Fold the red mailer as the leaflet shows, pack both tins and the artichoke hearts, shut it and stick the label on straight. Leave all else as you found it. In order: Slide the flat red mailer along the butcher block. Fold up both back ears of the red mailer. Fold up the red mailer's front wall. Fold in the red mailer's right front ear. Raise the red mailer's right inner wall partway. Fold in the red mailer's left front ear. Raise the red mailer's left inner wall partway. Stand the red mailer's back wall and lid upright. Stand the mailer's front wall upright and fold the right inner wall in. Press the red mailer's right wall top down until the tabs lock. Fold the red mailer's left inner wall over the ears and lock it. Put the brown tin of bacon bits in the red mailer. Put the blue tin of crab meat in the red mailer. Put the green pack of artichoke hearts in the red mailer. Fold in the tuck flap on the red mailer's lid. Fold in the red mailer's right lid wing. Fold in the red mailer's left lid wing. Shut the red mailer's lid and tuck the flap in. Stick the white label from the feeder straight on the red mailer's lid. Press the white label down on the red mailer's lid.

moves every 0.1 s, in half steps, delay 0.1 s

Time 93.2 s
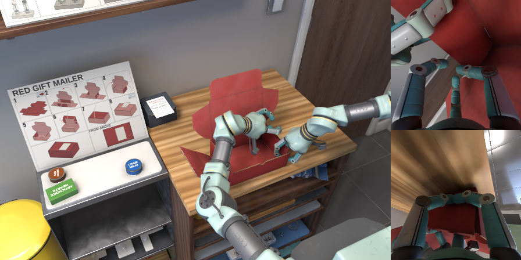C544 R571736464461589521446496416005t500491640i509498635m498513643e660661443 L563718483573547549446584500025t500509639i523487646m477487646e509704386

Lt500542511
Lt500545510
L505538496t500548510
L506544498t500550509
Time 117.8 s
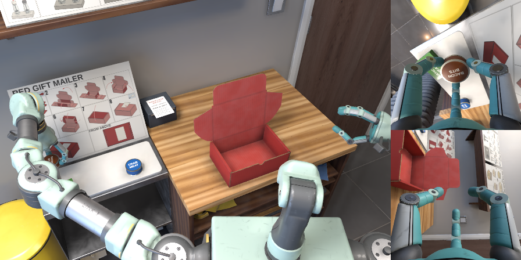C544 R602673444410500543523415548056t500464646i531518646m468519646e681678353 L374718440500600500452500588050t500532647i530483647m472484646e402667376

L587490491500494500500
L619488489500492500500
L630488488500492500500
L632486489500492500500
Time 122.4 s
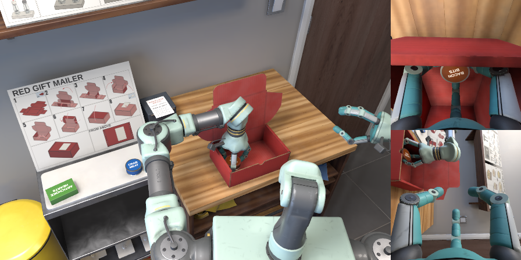C544 R602673444410500543523415548056t500464646i531518646m468519646e681678353 L527738457500600500418500557050t500532647i530483647m472484646e464679425

Lt500499500i499500500m501500500
Lt500502500i501499500m499499500
Lt500503500i502499500m498499500
Lt500504500i503499500m497499500
Lt500508500i506497500m493496500
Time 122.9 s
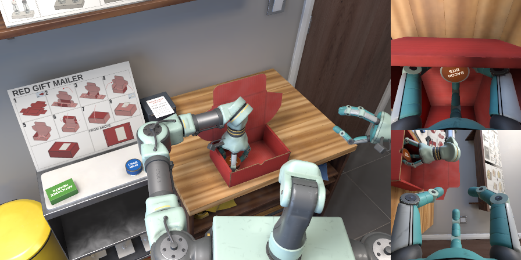C544 R602673444410500543523415548056t500464646i531518646m468519646e681678353 L527738457500600500418500557054t500534647i532482647m470482647e464679425

Lt500515500i513493500m487492500
Lt500521500i517490500m482490500
Li513492500
hold
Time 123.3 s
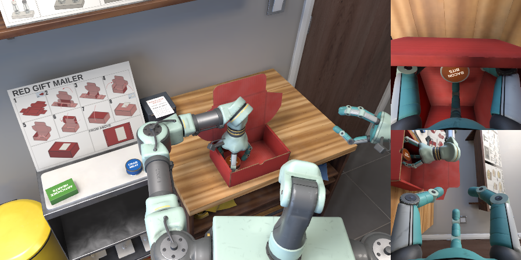C544 R602673444410500543523415548056t500464646i531518646m468519646e681678353 L527738457500600500418500557082t500549647i543475647m458476647e464679425

hold
hold
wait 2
L497476499
L497438499
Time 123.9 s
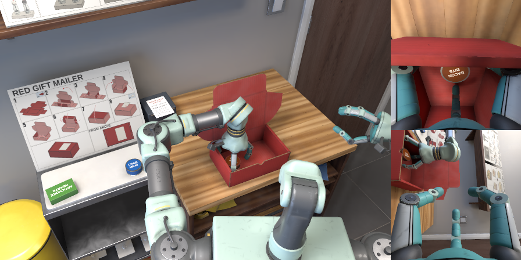C544 R602673444410500543523415548056t500464646i531518646m468519646e681678353 L527738457500600500418500557100t500558647i550471647m450471647e464679425

L497400499
L498380496
L486384488
L468396477
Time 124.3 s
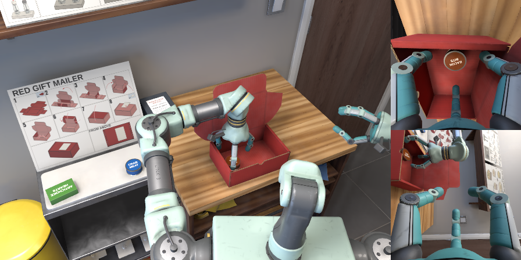C544 R602673444410500543523415548056t500464646i531518646m468519646e681678353 L526724457500600500418500557100t500558647i550471647m450471647e464670424

L440424460500502500500
L416456445
L398482435500504500500
L389496432498504501500
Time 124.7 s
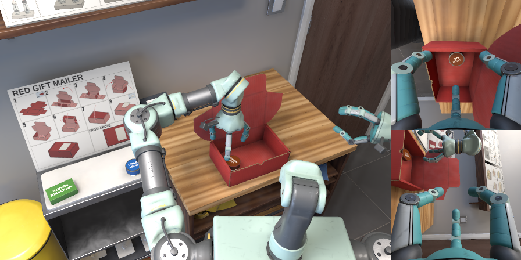C544 R603673444410500543523415548056t500464646i531518646m468519646e681678353 L519710451500600501418499558100t500558647i550471647m450471647e455661421

L386498442498504501500
L382502452498504501500
L378504469500504500500
L376506483500504500500
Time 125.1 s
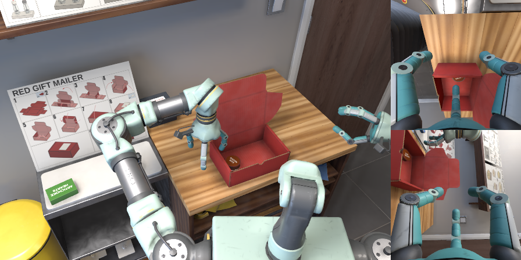C544 R602673444410500543523415548056t500464646i531518646m468519646e681678353 L499709441500600500420499559100t500558647i550471647m450471647e436661412

L373506497500504500500
L373508508498504501500
L373510519498504501500
L376510526498504501500
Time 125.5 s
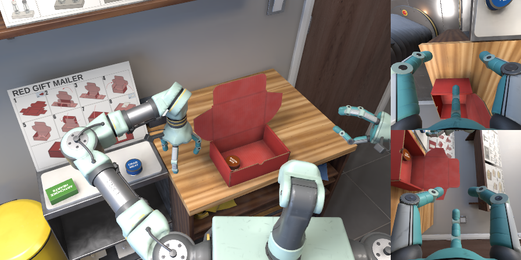C544 R602673444410500543523415548056t500464646i531518646m468519646e681678353 L477711440500600500421500561100t500558647i550471647m450471647e420663400

L376510531500504500500
L377510533501504502500
L377510533
L379510532501504502500
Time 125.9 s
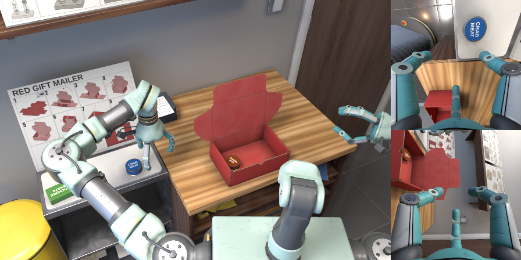C544 R602673444410500543523415548056t500464646i531518646m468519646e681678353 L456713445500600499423501563100t500558647i550471647m450471647e412664391

L401508527
L439504515
hold
hold
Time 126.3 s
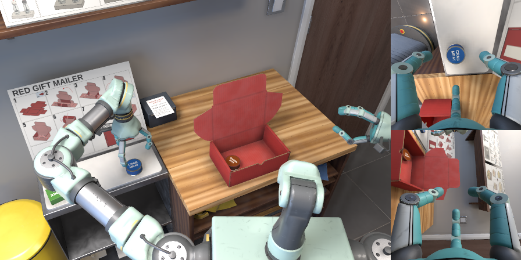C544 R602673444410500543523415548056t500464646i531518646m468519646e681678353 L438715450500600499424501565100t500558647i550471647m450471647e409665386

hold
hold
hold
L502498499
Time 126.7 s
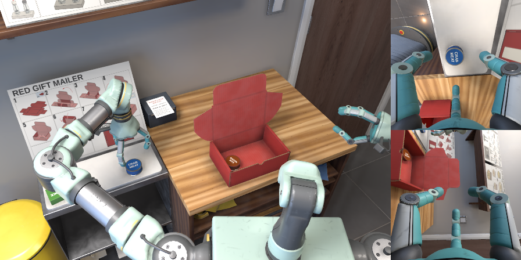C544 R602673444410500543523415548056t500464646i531518646m468519646e681678353 L438715450500600500424500565100t500558647i550471647m450471647e409665386

hold
hold
L501498497
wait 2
L507530497t500493500i494504500m504502500
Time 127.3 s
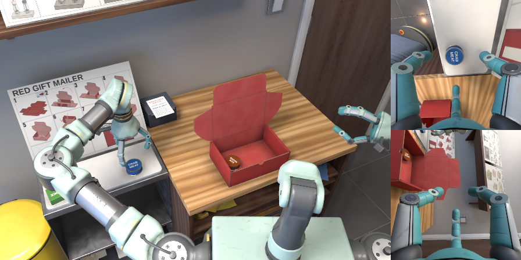C544 R602673444410500543523415548056t500464646i531518646m468519646e681678353 L438715450500600500424500565100t500558647i550471647m450471647e409665386

L514562496502502499500i492504500
L515584494t500495500i497502500m504502500
L509580496i496502500m504502500
L503574497m504502500
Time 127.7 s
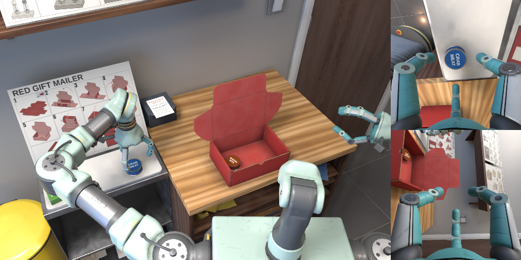C544 R602673444410500543523415548056t500464646i531518646m468519646e681678353 L440725450500600500424500565089t500552647i545474647m454473647e408669387

L501566497
L499544498m501501500
Lt500495499i494503499m506504499
L499502498t500497500i500500499m501501500
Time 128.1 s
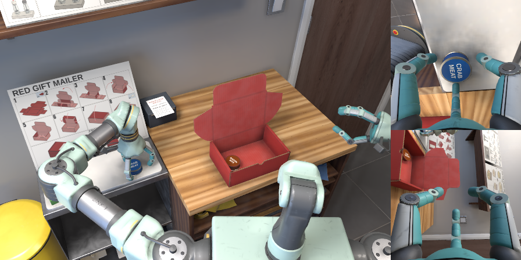C544 R602673444410500543523415548056t500464646i531518646m468519646e681678353 L440736450500600500424500565084t500552647i542476647m457475647e408675387

Lt500496500i495503500m505503500
Lt500500501i502499500m498499500
Lt500496500i497502500m503502500
Lt500488500i490506500m510505500
hold
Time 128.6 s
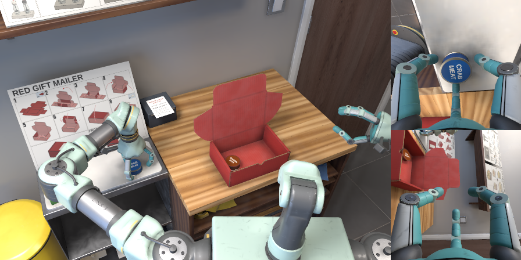C544 R602673444410500543523415548056t500464646i531518646m468519646e681678353 L440736450500600500424500565078t500548647i540477646m460477646e408675387

Lt500488500i490506500m510506500
Lt500491500i489506500m510506500
Lt500500499i500500499m510506500
Lt500496498i496503498m502501499
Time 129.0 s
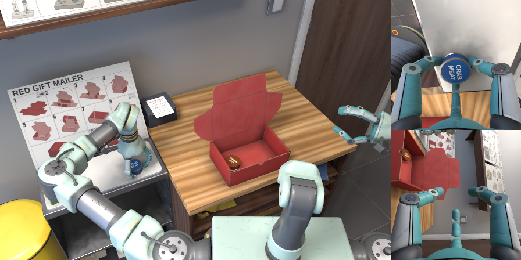C544 R602673444410500543523415548056t500464646i531518646m468519646e681678353 L440736450500600500424500565055t500536648i532481647m472484647e408675387

Lt500490497i489507496m507504497
Lt500484496i482511494m512506494
Lt500484496i481512494m514508494
hold
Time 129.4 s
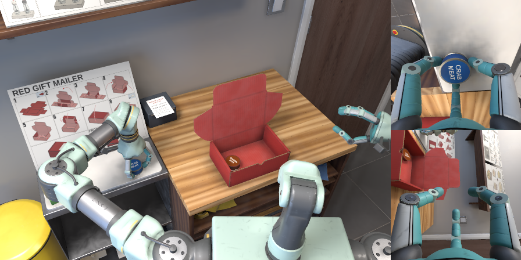C544 R602673444410500543523415548056t500464646i531518646m468519646e681678353 L440736450500600500424500565052t500535647i532481646m474485646e408675387

Li482512494
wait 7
Li483513494
L499496498
L499486498
L499472498
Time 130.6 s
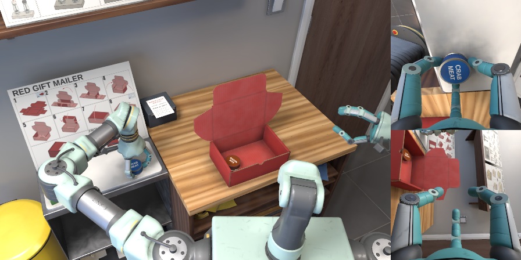C544 R602673444410500543523415548056t500464646i531518646m468519646e681678353 L440736450500600500424500565052t500535647i532481646m474485646e408675387

L499448498
L501430497
L501416497
L501418497
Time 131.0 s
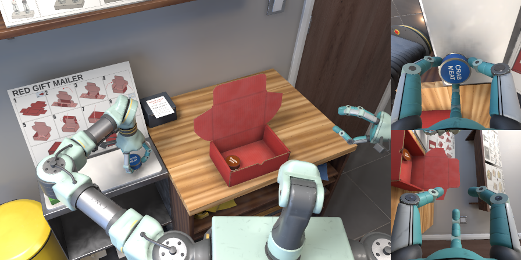C544 R602673444410500543523415548056t500464646i531518646m468519646e681678353 L440728450500600501424500565052t500535647i532481646m474485646e408672387

L499440498
hold
Li483514494m513507495
hold
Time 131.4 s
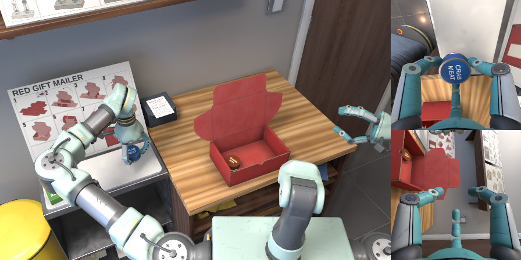C544 R602673444410500543523415548056t500464646i531518646m468519646e681678353 L440719450500600501424500565052t500535647i532481646m474485646e408667387

hold
L541490485500506500500
L582484472500510500500
L614476462500516500500
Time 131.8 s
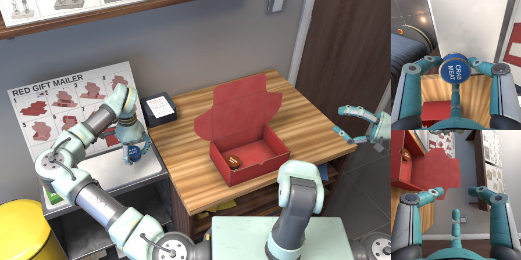C544 R602673444410500543523415548056t500464646i531518646m468519646e681678353 L443718449500600500425500567052t500535647i532481646m474484646e409667387

L620476460500516500500
L620476460500516500500
L618478461499516498500
L618478465499516498500
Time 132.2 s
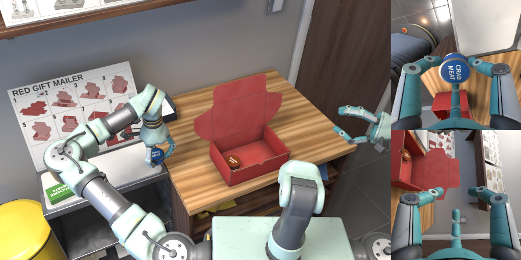C544 R602673444410500543523415548056t500464646i531518646m468519646e681678353 L464715442499600501432499573052t500535647i532481646m474484646e413665392

L619480469499516498500
L622480476500516500500
L624482484500516500500
L624484495499516498500
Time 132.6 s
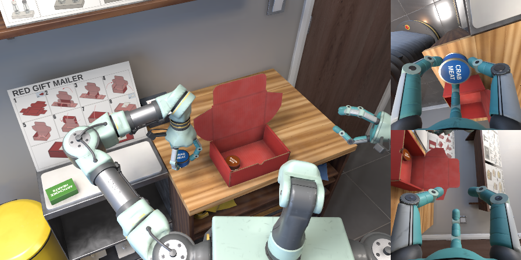C544 R602673444410500543523415548056t500464646i531518646m468519646e681678353 L485711438500600501439499580052t500535647i532481646m474484646e423663402

L623486504499516498500
L622490516499516498500
L621492525500516500500
L619496534500514500500
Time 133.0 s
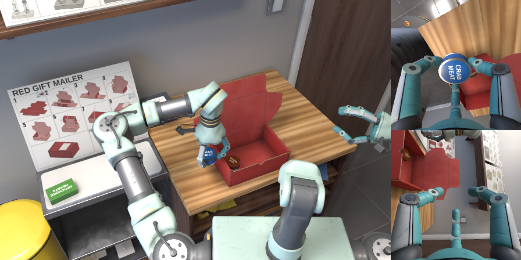C544 R602673444410500543523415548056t500464646i531518646m468519646e681678353 L507710439500600500448500585052t500535647i532481646m474484646e440660414

L615498540502512499500
L613500546502512499500
L611502546501512497500
L601514544501512497500m512507496
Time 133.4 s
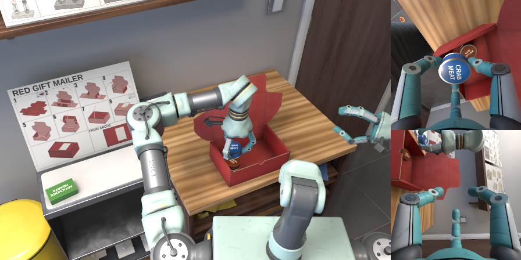C544 R603673444410500543523415548056t500464646i531518646m468519646e681678353 L528710447499600500454500589052t500535647i532481646m474484646e460659421

L585532538502510499500
L553556523
L526572511
L505580502
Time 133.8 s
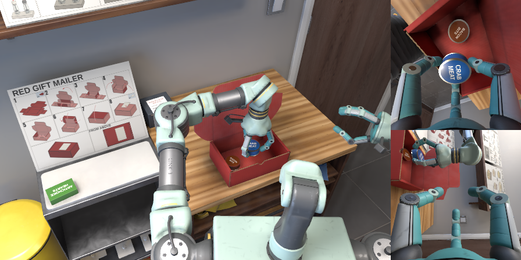C544 R603673444410500543523415548056t500464646i531518646m468519646e681678353 L542716453499600500459500591052t500535647i532481646m474484646e477661425

L497580499
L497572497
L497562499
L499550498
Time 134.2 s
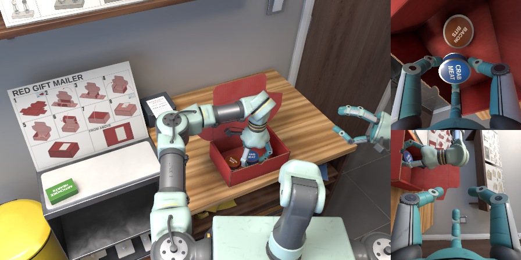C544 R602673444410500543523415548056t500464646i531518646m468519646e681678353 L542730454500600500459500591052t500535647i532481646m474484646e477671426

L499540498
L498524496t501486496m511507496
hold
hold
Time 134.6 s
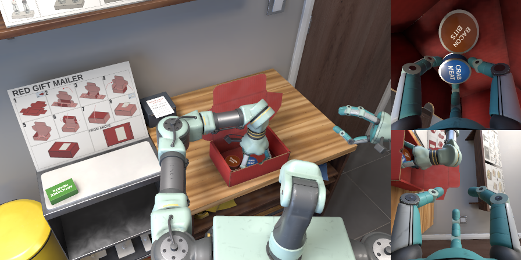C544 R602673444410500543523415548056t500464646i531518646m468519646e681678353 L543737454500600500459499591052t500535647i532481646m474484646e477676427

hold
hold
hold
L497496497
L495496498
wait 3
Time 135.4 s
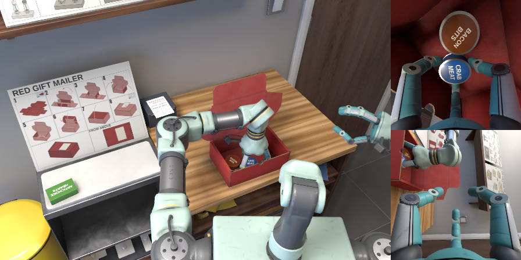C544 R602673444410500543523415548056t500464646i531518646m468519646e681678353 L542737453500600500459499591052t500535647i532481646m474485646e477676427

Lt501489497i487510496m508505497
Lt500496499i496504499m503502499
Lt500501500i501500500m499500500
Lt500502500i502499500m498499500
Lt500503500i502499500m497498500
Lt500504500i503498500m496498500
Lt500511500i510495500m487493500
